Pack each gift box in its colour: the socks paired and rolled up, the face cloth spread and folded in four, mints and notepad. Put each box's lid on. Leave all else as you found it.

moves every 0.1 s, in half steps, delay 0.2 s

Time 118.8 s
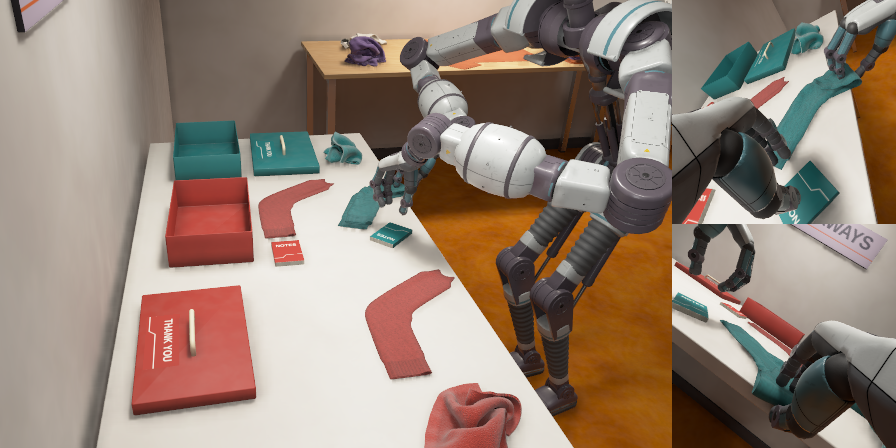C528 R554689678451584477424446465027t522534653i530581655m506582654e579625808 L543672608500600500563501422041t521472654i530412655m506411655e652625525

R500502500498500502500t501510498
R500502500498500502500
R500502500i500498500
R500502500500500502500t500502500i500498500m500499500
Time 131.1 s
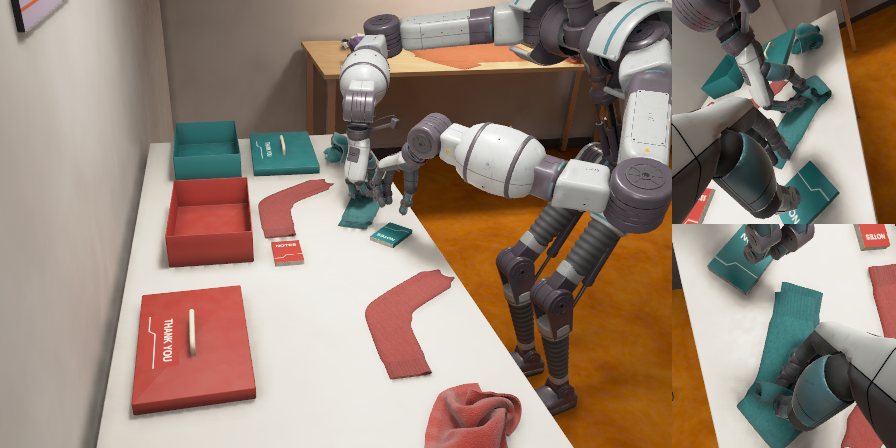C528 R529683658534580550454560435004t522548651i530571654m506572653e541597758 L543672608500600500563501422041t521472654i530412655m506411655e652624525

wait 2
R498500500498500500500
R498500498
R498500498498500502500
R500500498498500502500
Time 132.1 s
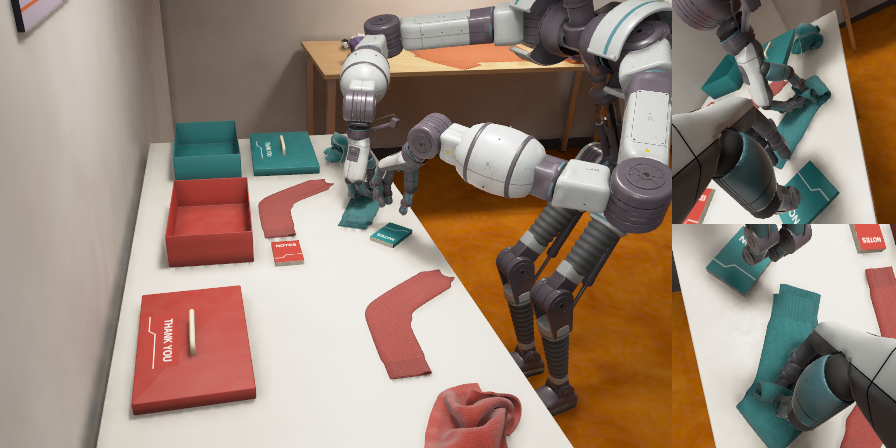C528 R528683657533581548453559434004t522547652i530571654m506573654e541597759 L543672608500600500563501422041t521472654i530412655m506411655e652624525

R498500498494500505500t500492501i500506501m500504500
R498500496491500507500t500498500i500502500m500501500
R498500496487500507500t500496500i500504500m500504500
R498498496487500507500t500499500i500501500m500501500
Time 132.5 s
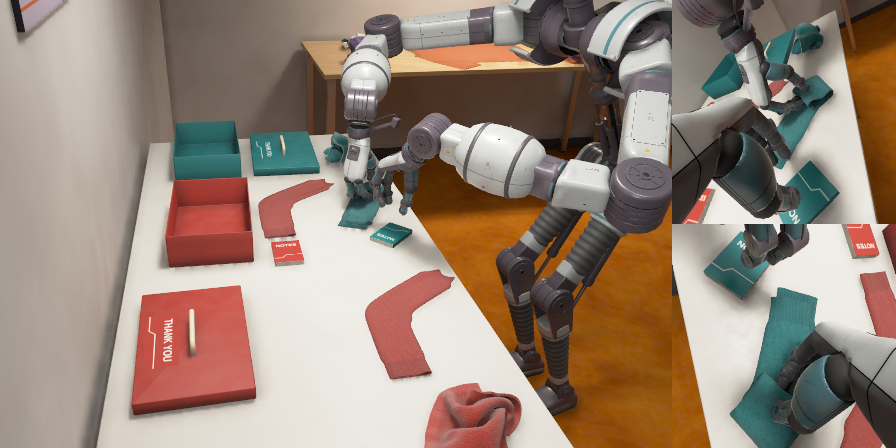C528 R528683657531584545452555432018t522539653i530577655m506577654e541598760 L543672608500600500563501422041t521472654i530412655m506411655e652624525

R498498496487500509500t500496500i500504500m500504500e506496524
R500500496487500509500t500499500i500501500m500501500
R498500498487500509500t500496500i500504500m500504500
R498500496487500509500t500499500i500501500m500501500
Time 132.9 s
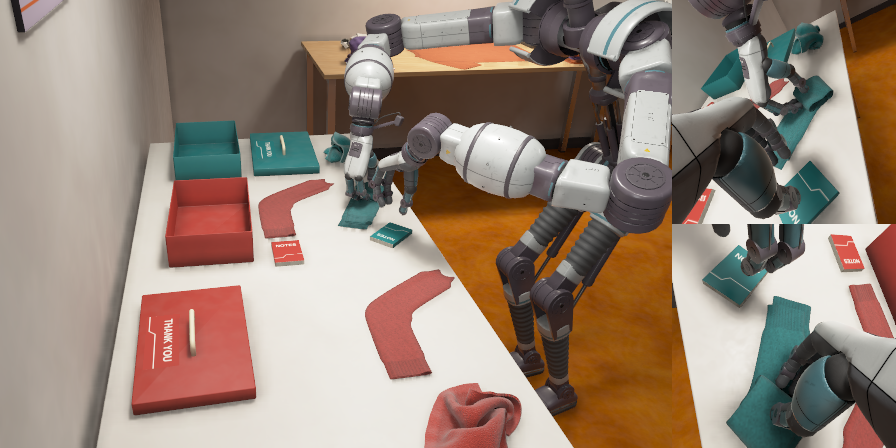C528 R527683655525590537448544427024t521536653i530580655m506580654e543598765 L543672608500600500563501422041t521472654i530412655m506411655e652625525

R498500496487500509500t500495500i500504500m500504500
R498500498487500507500t500499500i500501500m500501500
R500492502485500509500t500496500i500504500m500504500
R504486504481500512500t500499500i500501500m500501500
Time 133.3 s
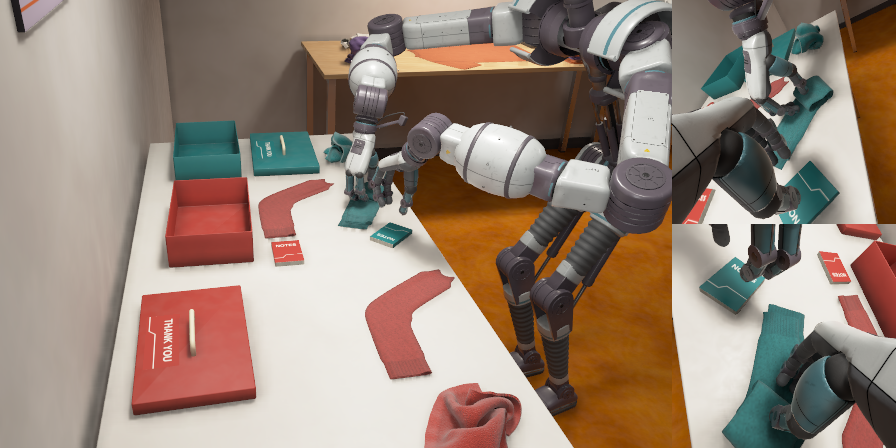C528 R526683654519594528446534423030t521533653i530583655m506583654e545599770 L543672608500600500563501422041t521472654i530412655m506411655e652625525

R505482508479500514500t500496500i500504500m500504500
R507482507479500514500t500499500i500501500m500501500
R507482507479500514500t500496500i500504500m500504500
R505484506479500514500t500499500i500501500m500501500
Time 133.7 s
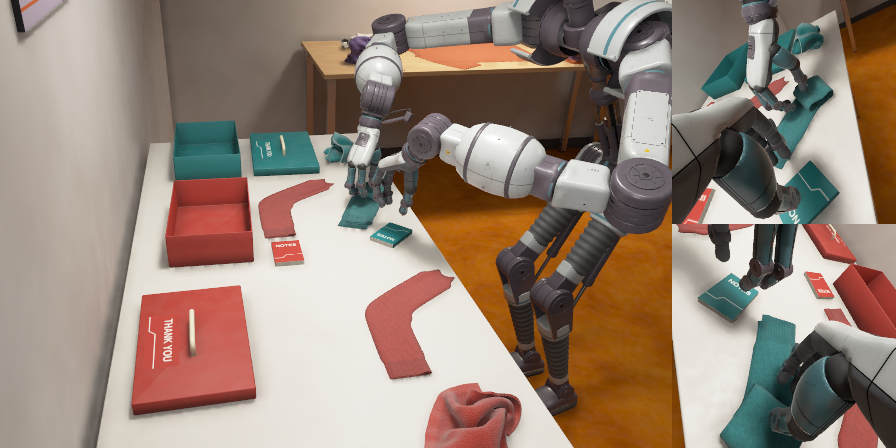C528 R527679655509599512443515419037t521530653i530587655m506587654e550600782 L543672608500600500563501422041t521472654i530412655m506411655e652625525

R505484506479500514500t500495500i500504500m500504500
R505486506481500514500t500494500i500505500m500505500
R504492504487500509500
R502498502
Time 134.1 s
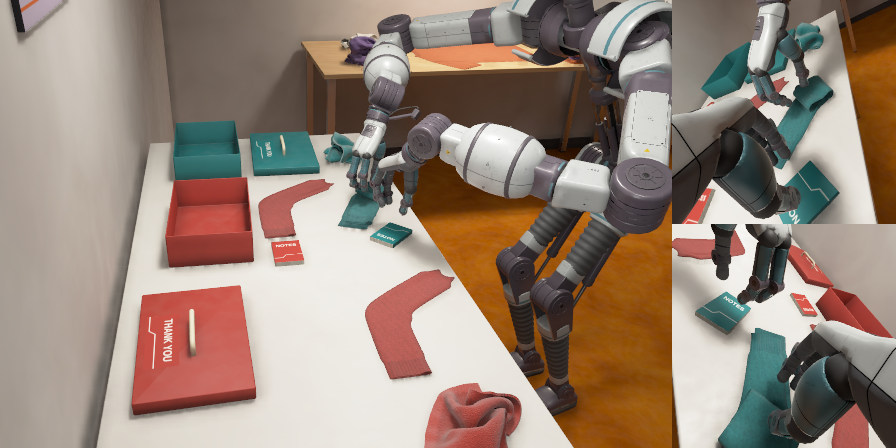C528 R527676655499600499442499418042t521527653i530590655m506589654e554602789 L543672608500600501563501422041t521472654i530412655m506411655e652625525

hold
hold
hold
hold
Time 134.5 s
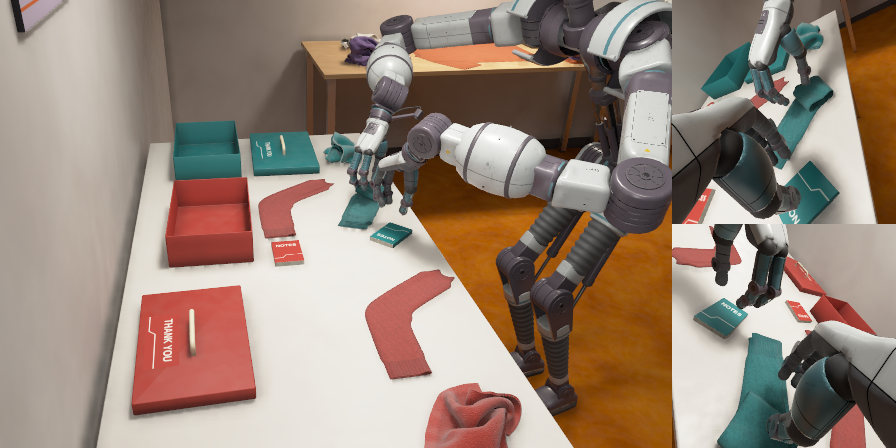C528 R527675656496600495443494418050t521523653i530593655m506593655e557603793 L543672608500600500563501422041t521472654i530412655m506411655e652625525

R507502509498506502500e507500511
R514506519494512505500e518508522
R518506522493514507500e525516530
R518506522493514509500e525520528
R518506522493514509500e524520526
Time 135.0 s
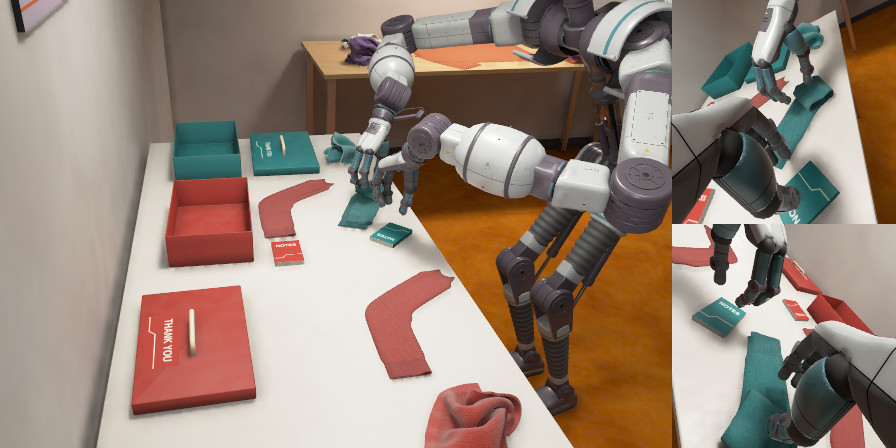C528 R529676657495600494439492421050t521523653i530593655m506593655e559604795 L543672608500600500563501422041t521472654i530412655m506411655e652624525

R518506520493514507500e524518526
R518504520493514507500e524518524
R518504520493516507500e524518522
R520506520493516509500
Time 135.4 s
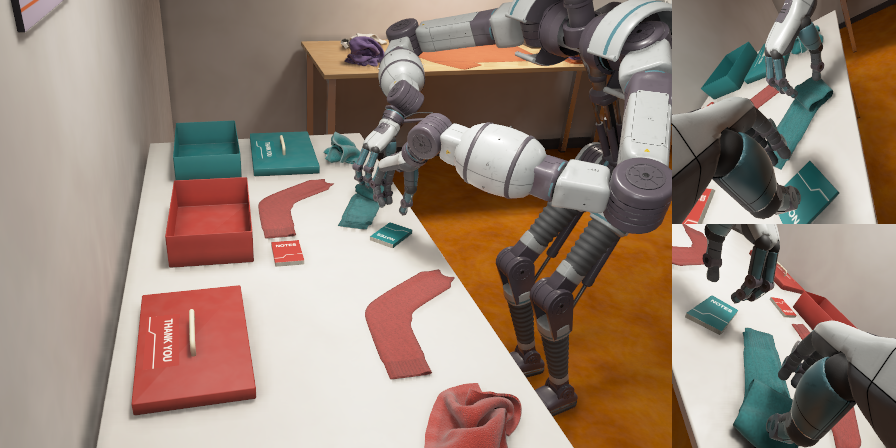C528 R532677662488599489432484429050t521523653i530593655m506593655e564608801 L543672608500600500563501422041t521472654i530412655m506411655e652625525

R518506520493514509500
R516508523493514507500
R516506519493514507500t501502500i500498500m500499500
R511510511495508507500
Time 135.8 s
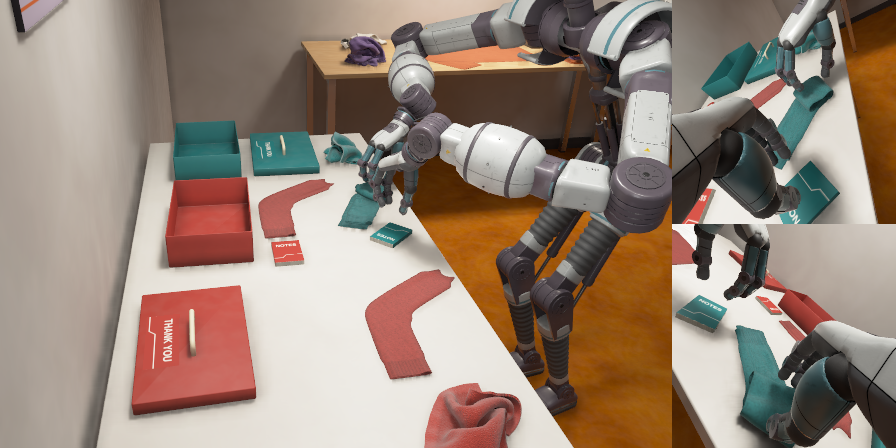C528 R536678666481597485425476438050t521523653i530593655m506593655e569612805 L543672608500600500563501422041t521472654i530412655m506411655e652624525

R506516503496502504500t500503500m500498500
R500518502498500504500i500499500m500499500
R500520500498500504500t500506499i500497499m500498499
R502518500496500504500t500501500i500498500m500498500
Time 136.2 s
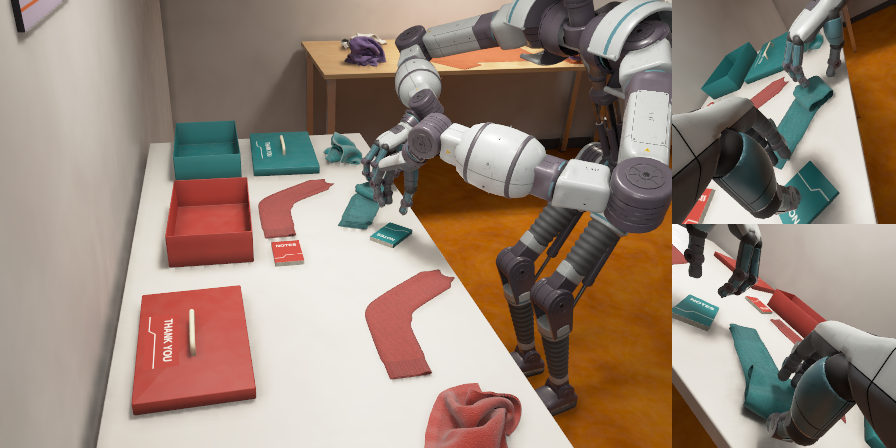C528 R538680669476595482423470444047t521525653i530592655m506592654e573616808 L543672608500600500563501422041t521472654i530412655m506411655e652624525

R502518500496500504500t500502500i500498500
R500518500496500504500t500499501i500500501m500500501
R500518500498500504500t500502500i500497500m500497500e502506500
R500512500i500498500m500498500
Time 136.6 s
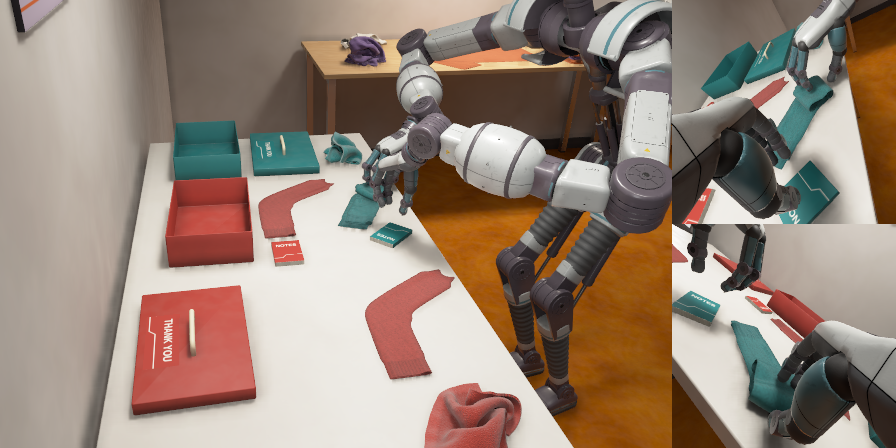C528 R538684669473594480424466445042t521528653i530589654m506590654e575619808 L543672608500600500563501422041t521472654i530412655m506411655e652624525

R498508500500500500500t500506499i500495499m500497499
R496506498500500498500t501509499i500494499m500496499
R496506498t501507499m500497499
R498504498502500498500t501507499i500495499m500496500
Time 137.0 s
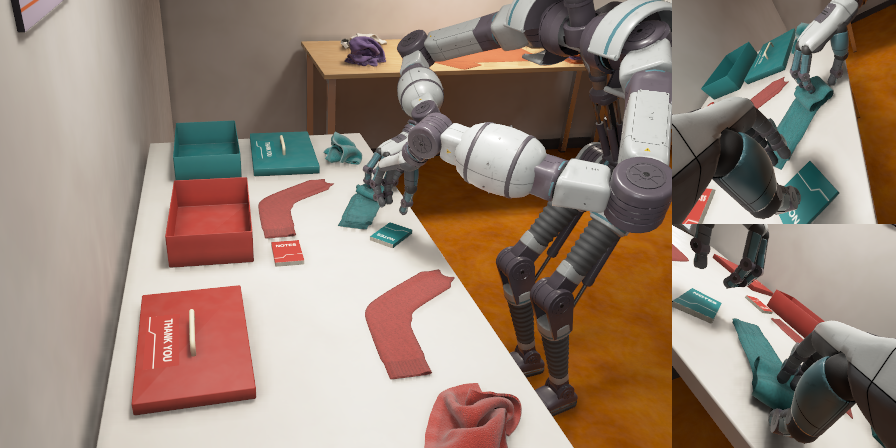C528 R538686669471594480424465445036t521531653i530587654m506588654e575619808 L543672608500600500563501422041t521472654i530412655m506411655e652624525

R498502498t500506499i500495499m500496500
R498502498t500505499
Rt500504499i500496499m500497499
R500502500t500504499i499496499m500497499
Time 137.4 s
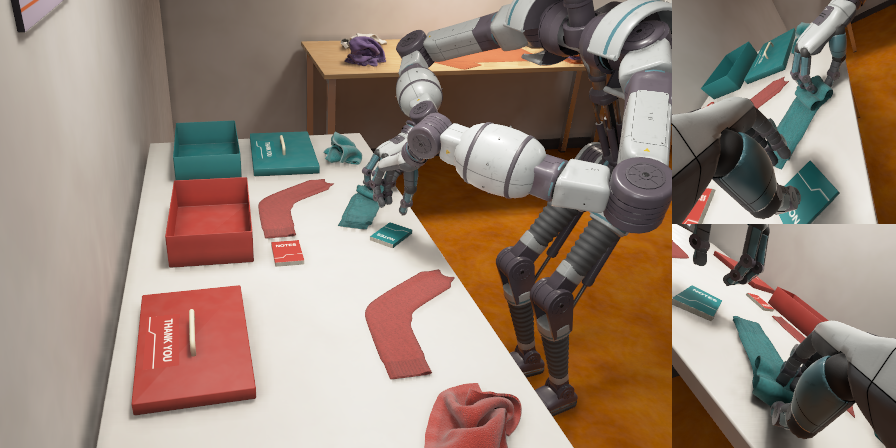C528 R538687669473594480424466445022t522540651i530580653m506583654e575619807 L543672608500600500563501422041t521472654i530412655m506411655e652624525

R500502498498500502500
R500500498497500506500
R500500500495500507500t500502500i500498500m500498500
R498502500495500507500t500502500i500498500
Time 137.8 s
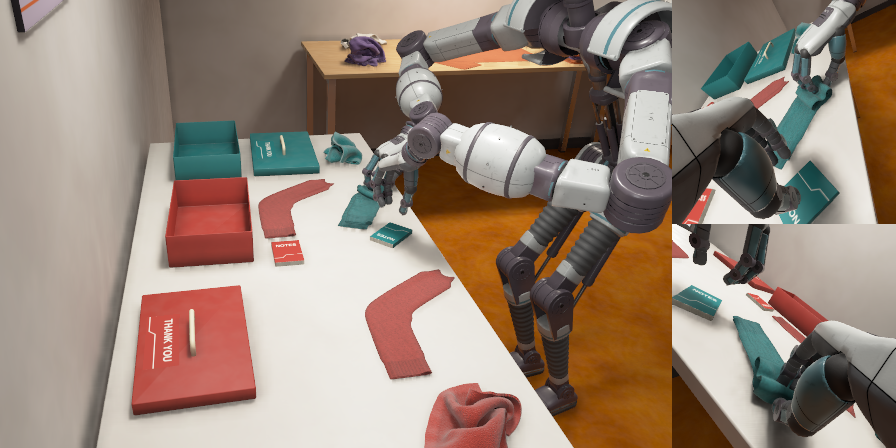C528 R537687669472594480424466445015t522544651i529577653m506580653e575620807 L543672608500600500563501422041t521472654i530412655m506411655e652624525

R498502500497500506500t500503500i500497500m500498500
R498502498497500506500m500498500
R500502498494500505500t500503500i500497500m500498500
R500502500494500505500t500504499i500496499m500497500
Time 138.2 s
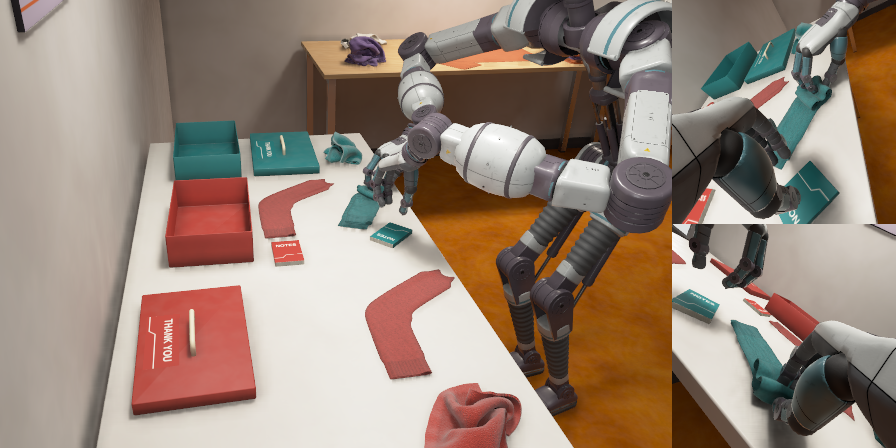C528 R537687668467592477426460446012t522545651i529576653m506579653e577621808 L543672608500600500563501422041t521472654i530412655m506411655e652624525

R498502500497500506500
R498502498497500506500t500504499i500496499m500497500
R500502498497500506500
hold
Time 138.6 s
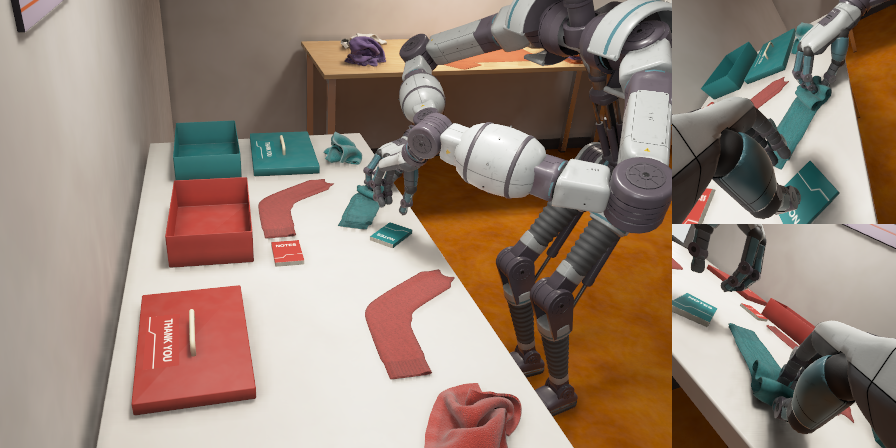C528 R537687668464589474428455447009t522546651i529574653m506576653e578623809 L543672608500600500563501422041t521472654i530412655m506411655e652624525

R498500500498500500500t500505499i500496499m500498499
hold
Ri500495499
hold
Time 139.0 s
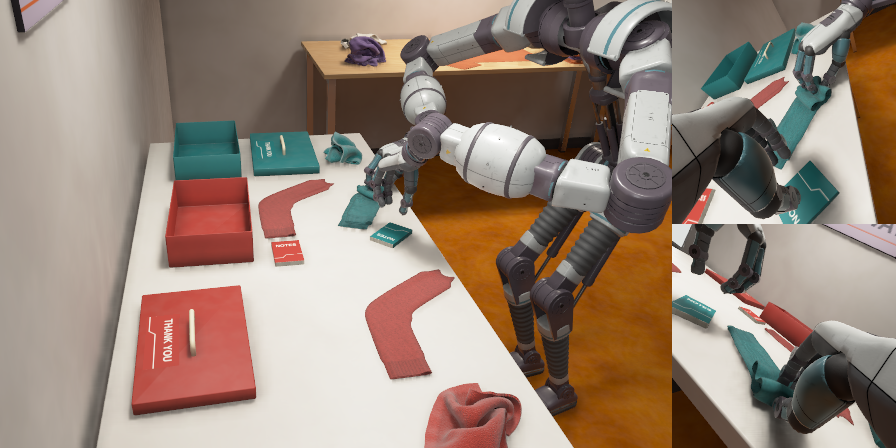C528 R537687668461588472429452448009t522546651i529574653m506575654e579624809 L543672608500600500563501422041t521472654i530412655m506411655e652624525

Rm501498500
Rt501505499
hold
Rt501506499i500495499m500497499
Rt500506498
Ri500494498m500497499
Rt500507498i500494498m500497499
hold
Rm500497499
R498496498504498496500 L503498492500498500500
R491484495511496487500 L512498475500496500500
R487474491516494480500 L517496462500494500500
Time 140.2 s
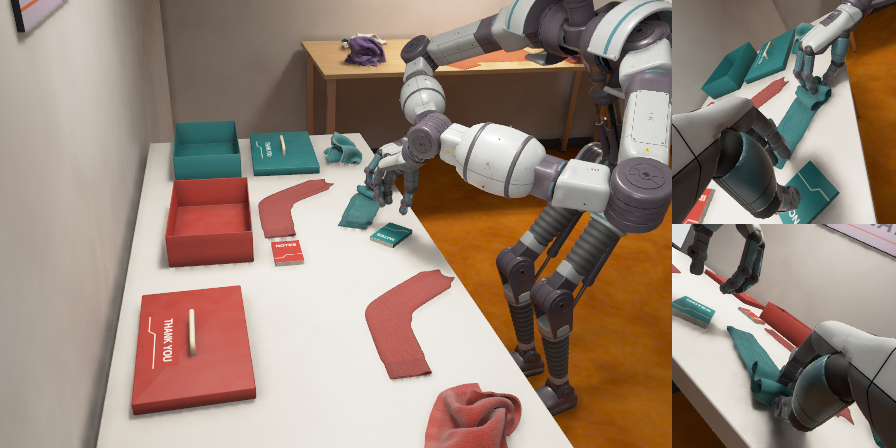C528 R536687668462588472429452448007t522546652i530573654m506574654e579624809 L543672608500600500563501422041t521472654i530412655m506411655e652624525

R489472489520494476500e454450480 L516496460500494500500
R489476489518492478500 L516498460500494498500
R485478487516488480500 L517498462500494498500
R485480485516488482500 L519496462500494500500
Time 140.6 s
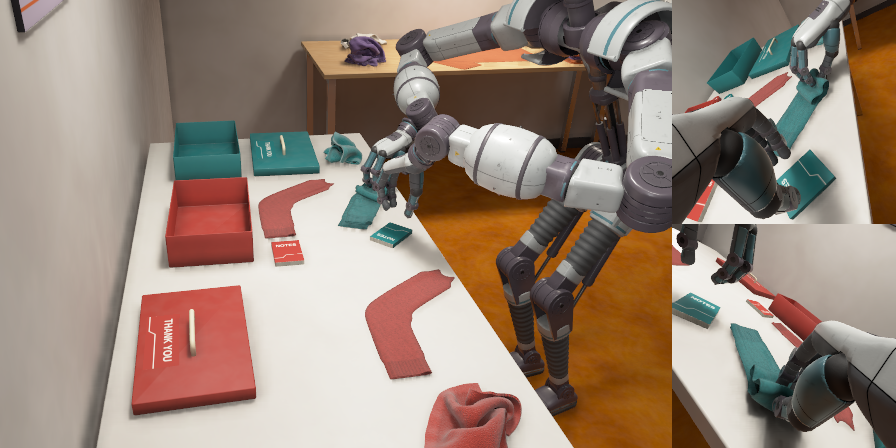C528 R535683667474595480426468442007t522546652i530573654m506574654e572617806 L546671601499600500566500425041t521472654i530412655m506411655e658622522

R484480483516488482500 L519494462500494500500
R484482483514488483500 L518496460500494500500
R484482483515488485500 L517498462500494500500
R484486481517486484500 L517498462500494500500
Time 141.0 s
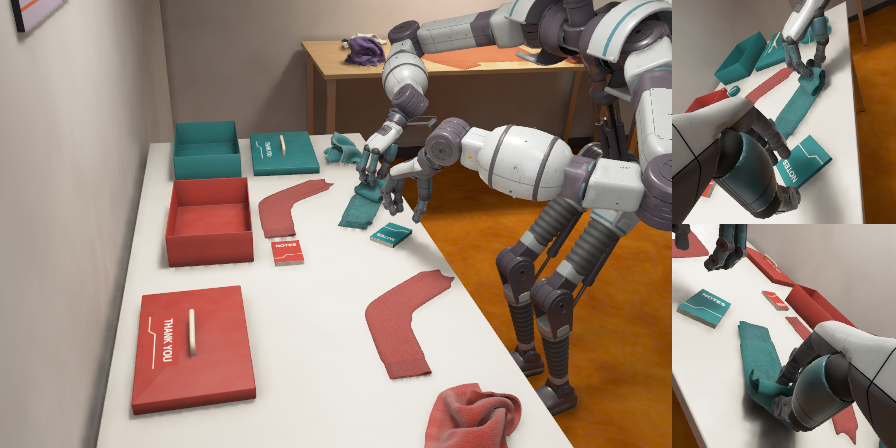C528 R532679664488599490428485432007t522546652i530573654m506573654e564609801 L550670593500600500569500428041t521472654i530412655m506411655e665620519

R484488475519484484500 L517496462500494500500
R482490474519482484500e457466446 L511496469500496500500
R481492472521482484500
R482492474521482484500 L502500498
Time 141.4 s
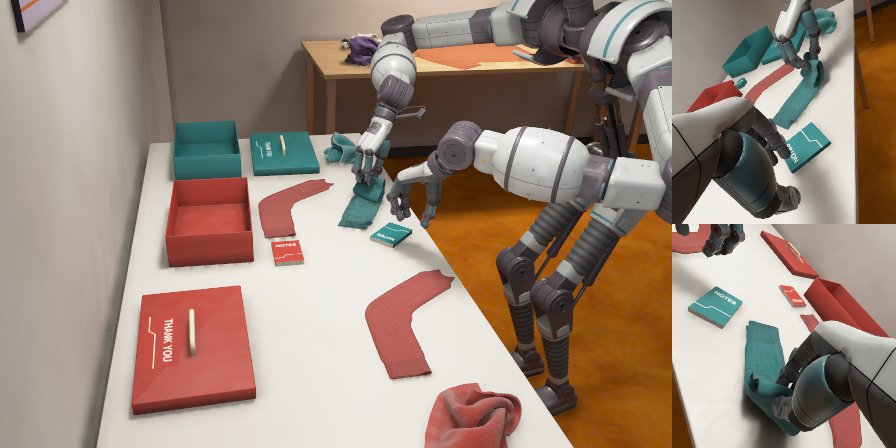C528 R530676660500600502435502424006t522546652i530572654m506573654e557603793 L554670584500600500573500431041t521472654i530412655m506411655e673617517

R482492474521482484500
R483496473519482486500i500494499
R487502469519482490500
R489506469519480492500
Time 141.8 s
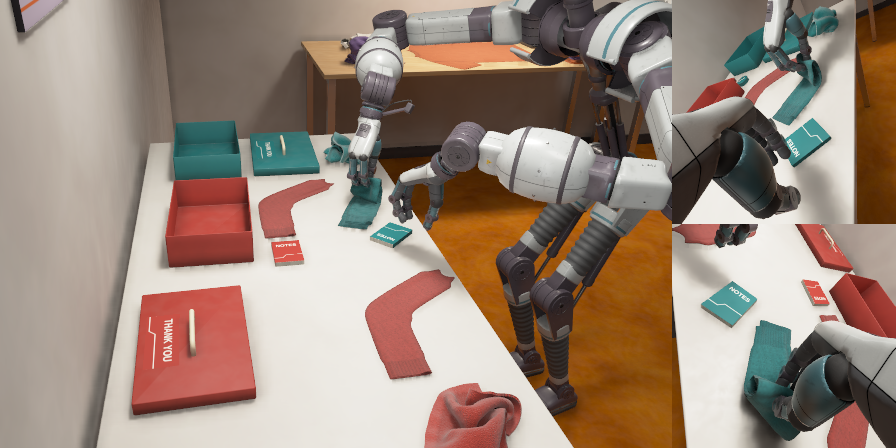C528 R526674655511598518447521418006t522546652i530572654m506573654e548597779 L554669582500600500573500432041t521472654i530412655m506411655e674616516

R491508469519480492500t501508498m500497499
R491508469519480490500
R489508469521480490500
R491510473520482494500i500494498e483490427
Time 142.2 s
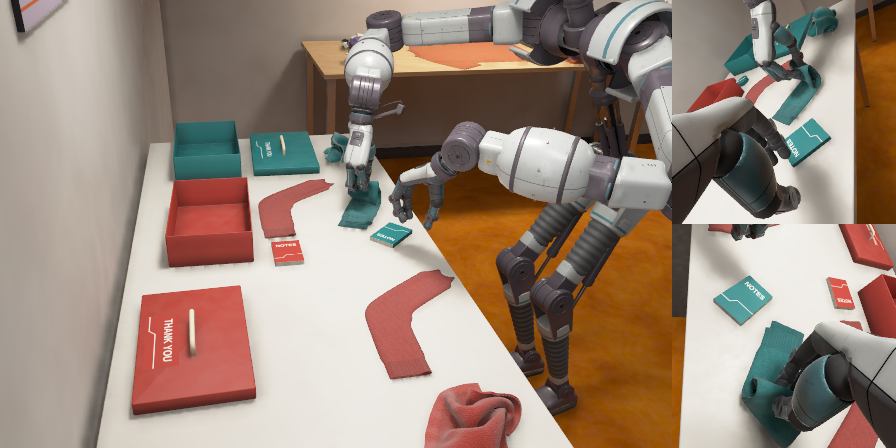C528 R524675649514593533462536415006t522546652i530571654m506573653e542595764 L554669582500600500573500432041t521472654i530412655m506411655e674616516

R496514478516486497500m500497500e489492441
R496514482512490497500
R497516484512490497500t500509497
R497514484512490497500i499493498m500497499
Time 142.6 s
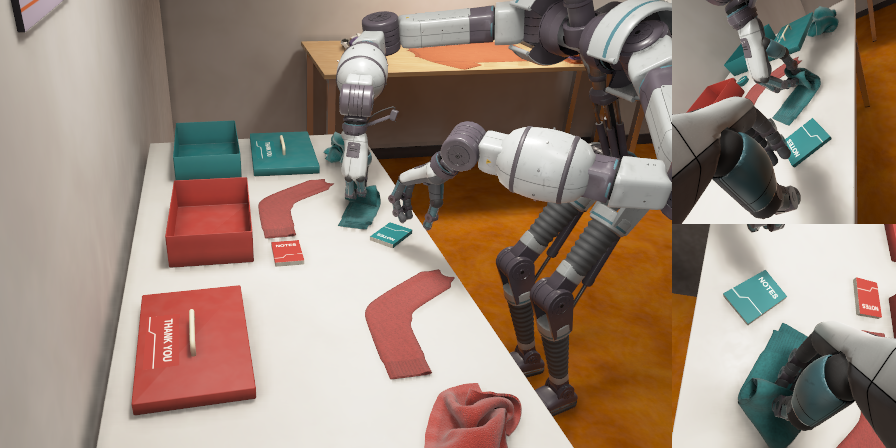C528 R522677644514587548475550417005t523546652i530571654m506572654e538594749 L554669582500600500573500432041t521472654i530412655m506411655e674616516

R498516482512490499500
R499512488508492499500
R499506494504496500500
Rt500510497 L500500500
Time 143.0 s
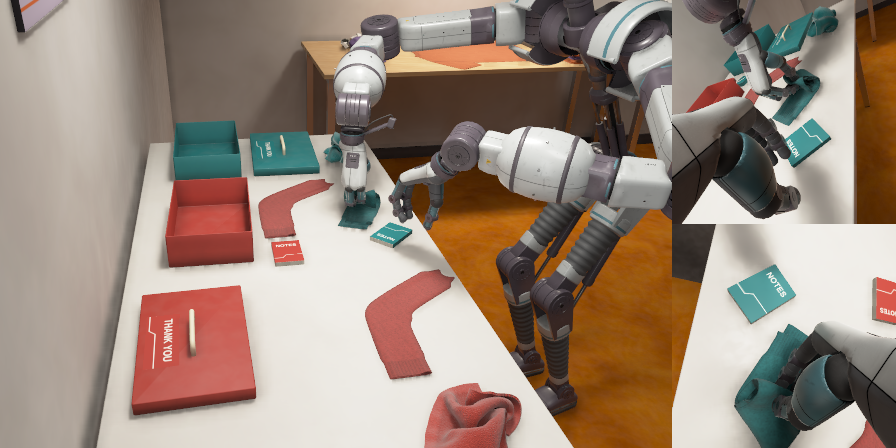C528 R521681640512581557483558420005t522546652i529571654m506571654e537595738 L554669582500600500573500432041t521472654i530412655m506411655e674616516

hold
hold
hold
hold
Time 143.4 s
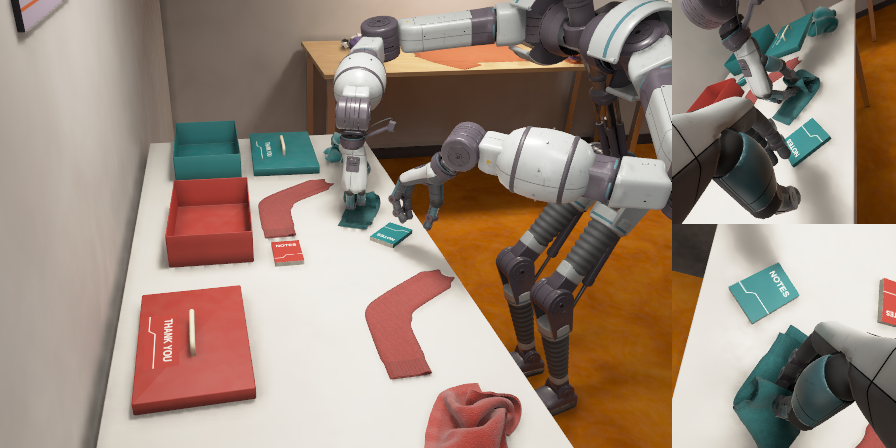C528 R521681640511581558484559421005t522546652i529571654m506571654e537595737 L554669582500600500573500432041t521472654i530412655m506411655e674616516

hold
R497500494
R497502488500502500500
R497504486500504500500
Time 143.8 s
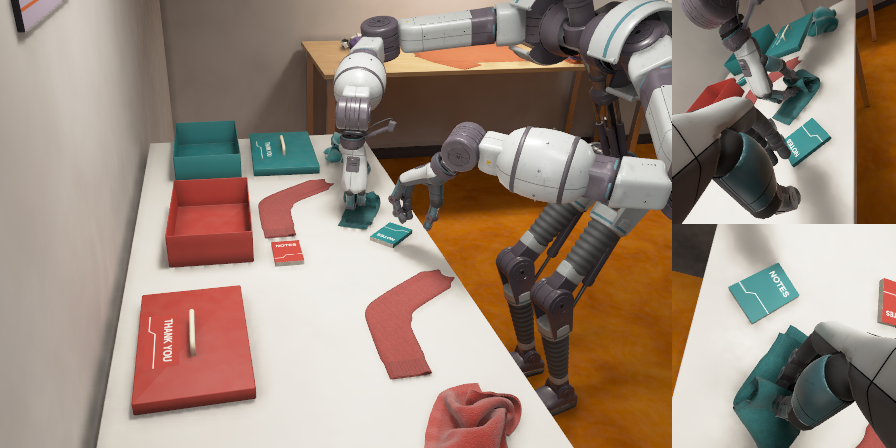C528 R521681640511581558484559421005t522546652i529571654m506571654e537595737 L554670582500600500573500432041t521472654i530412655m506411655e674616516

R497504488500506500500
R497502490
hold
R500500496t500507498i500495498m500498499
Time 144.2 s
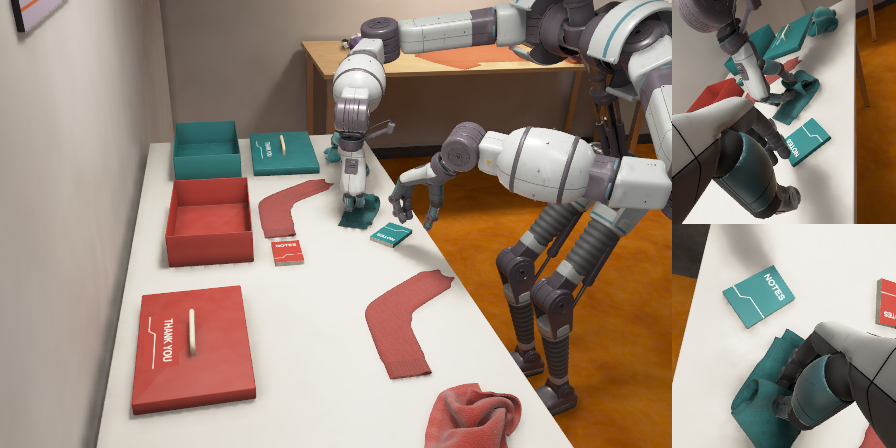C528 R521682637513581558482559421005t522546652i529571654m506571654e537596734 L554670582500600500573500432041t521472654i530412655m506411655e674616516

Rt499501500i500500499m500501500
R500500496t499496500i500503500m500503500
R500502496t499496501
R500502496t499493501i500505501m500505501
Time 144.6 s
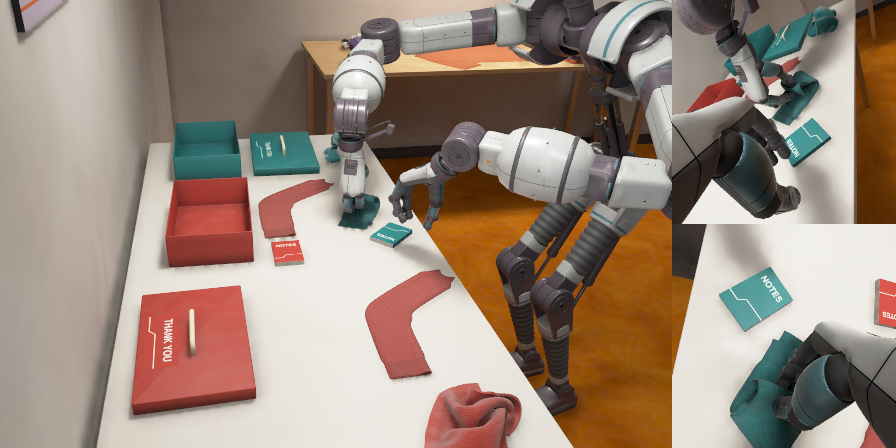C528 R520682636513581557482559421006t522545653i529571654m505572654e537596733 L554669582500600500573500432041t521472654i530412655m506411655e674616516

R500500496t500496500i500503500m500502500
R500498496494500501500t500496500i500504500m500504500
R500498496488500503500t501500500i501500500m500501500
R498500498486500503500t500497500i500503500m500504500
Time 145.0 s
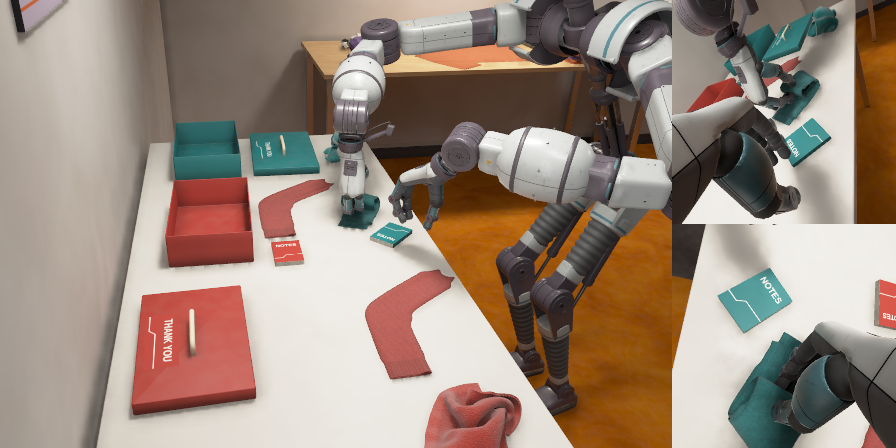C528 R520682636513581557482559421017t521539654i529576655m505576655e537596733 L554670582500600500573500432041t521472654i530412655m506411655e674616516

R498500496486500503500t500499500i500501500m500502500
R500500496486500503500t500496500i500505500m500504500
R499500494486500503500t500499500i500501500m500501500e502502524
R498500496486500501500t500496500i500504500m500504500
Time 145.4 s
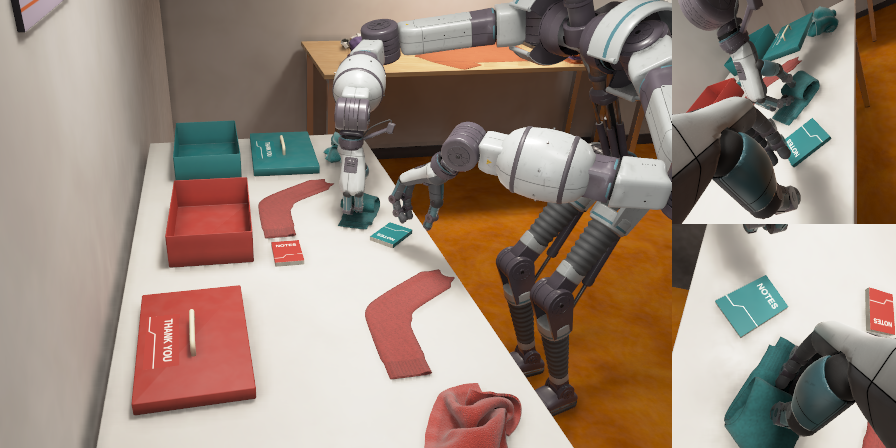C528 R520682634511586550480551416022t521537653i530579654m505579654e537597738 L554669582500600500573500432041t521472654i530412655m506411655e674616516

R500500496488500501500t500499500i500501500m500501500
R500500496488500503500t500496500i500504500m500504500
R500498496486500503500t500499500i500501500m500501500
R500492502480500504500t500495500i500504500m500504500
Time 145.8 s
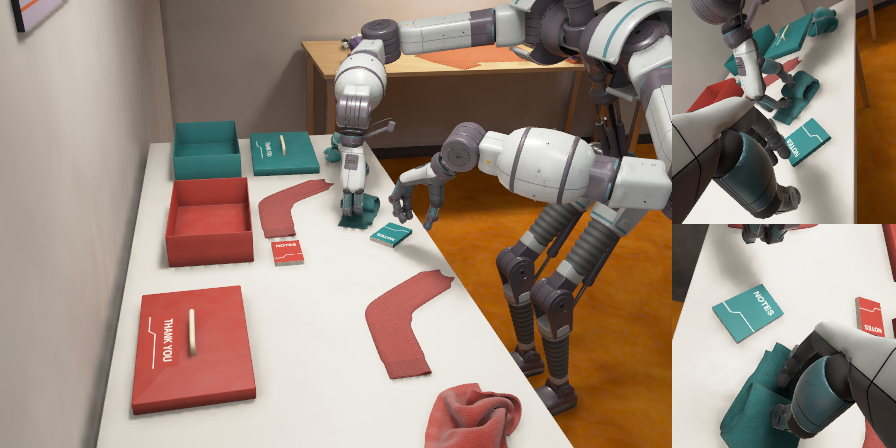C528 R520682633510591541480542412028t521534653i530582654m505583654e538598742 L554670582500600500573500432041t521472654i530412655m506411655e674616516

R503484508474500506500t500499500i500501500m500501500
R503480512472500507500t500496500i500504500m500504500
R503480512472500505500t501499500i500501500m500501500
R503482510474500504500t501496500i500504500m500504500e518508563
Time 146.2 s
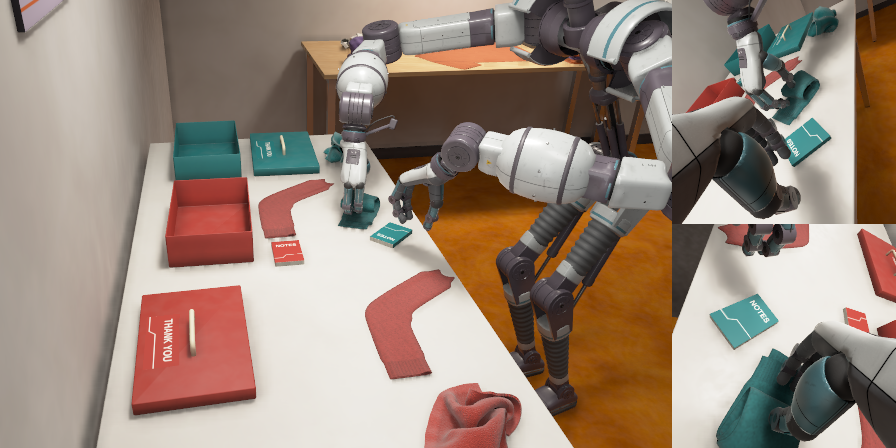C528 R519681632506596528478529407035t521531653i530585654m505586654e540600751 L554670582500600500573500432041t521472654i530412655m506411655e674616516

R503482508474500506500t500499500i500501500m500501500e517506559
R503482510472500505500t500496500i500504500m500504500e521510558
R503484510474500504500t500493500i500506500m500506500
R501488506484500503500t500493500i500507500m500506500
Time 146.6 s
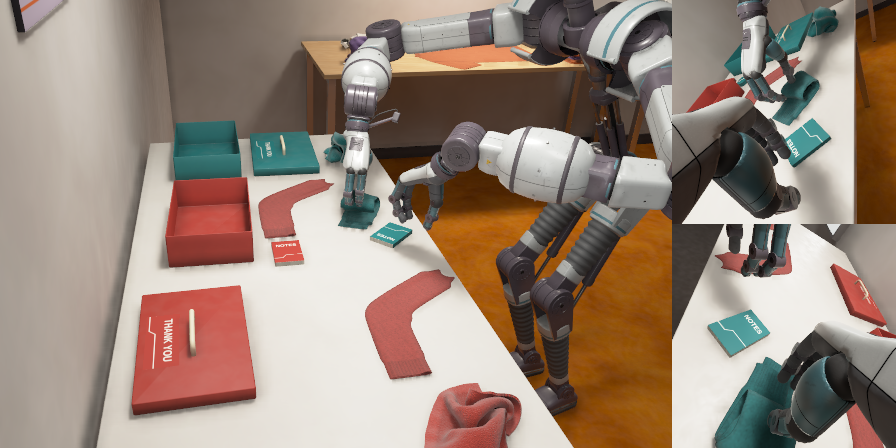C528 R520676634501600509477509403040t521528653i530588655m505589655e543602765 L554670582500600500573500432041t521472654i530412655m506411655e674616516

hold
hold
hold
hold
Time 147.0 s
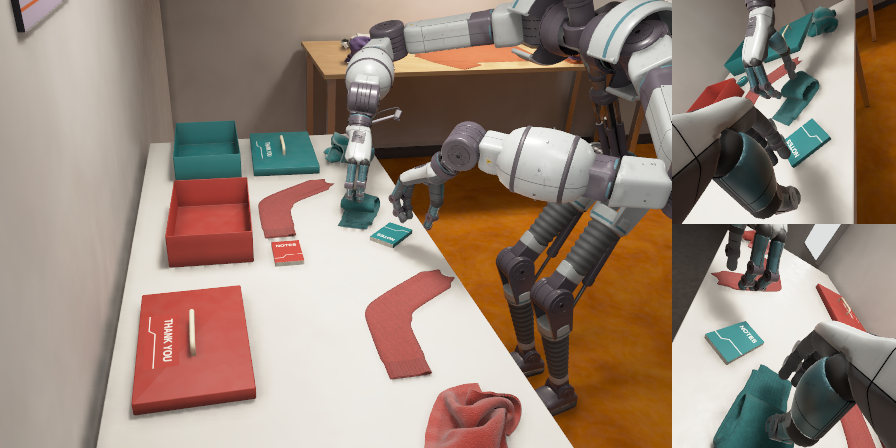C528 R520674635499600496478496403053t521521653i530595655m505595655e547604772 L554669583500600500573500432041t521472654i530412655m506411655e674616516

hold
R503502514496506500500
R506502526492512503500
R509504529490516505500
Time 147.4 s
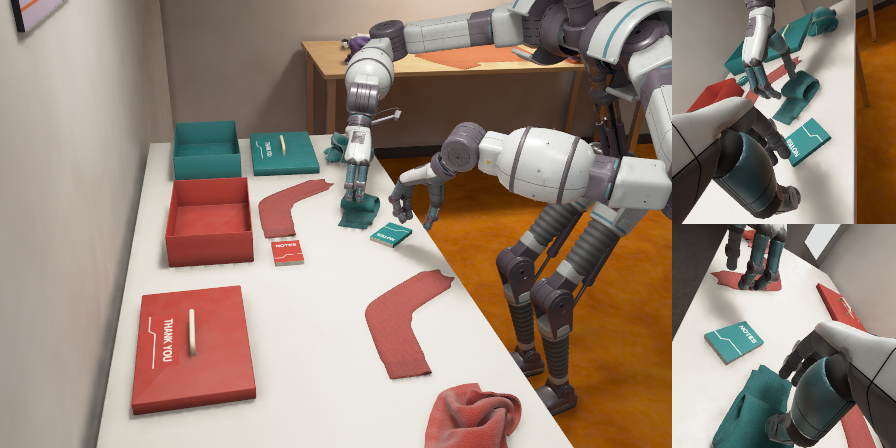C528 R520674634499600497477496403054t521521653i530596655m505595655e547604772 L554669582500600500573500432041t521472654i530412655m506411655e674616516

R511502529490516505500
R511504529492516503500
R509504527492514503500t500499500
R508504525492514503500
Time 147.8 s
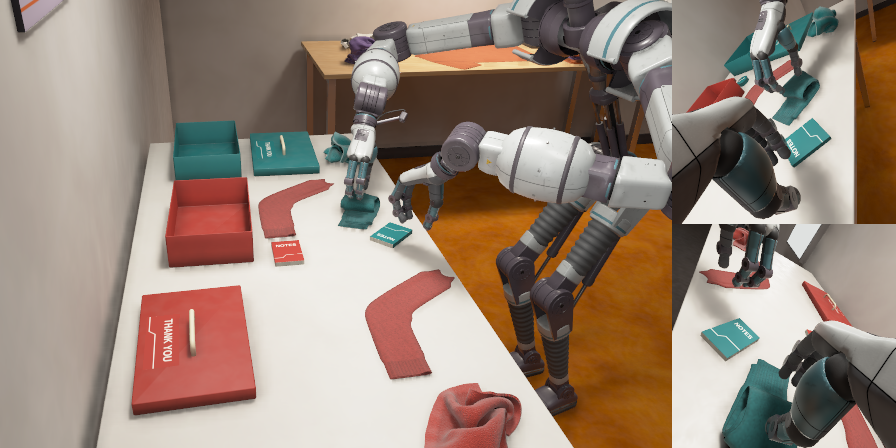C528 R522674640495599491467490406054t521521653i530596655m505595655e551607781 L554669582500600500573500432041t521472654i530412655m506411655e674616516

R509504527492516503500e523510536
R509502529492516505500
R509502529492514505500
R509504527492514503500
